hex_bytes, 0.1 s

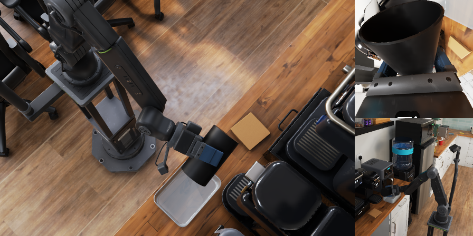R 90 819 196, 89 27 -37, -7 88 48, 79. Camera 966, 0 94 34, 100 0 0

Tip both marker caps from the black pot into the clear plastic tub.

8267D47ED7ED7C68E1433
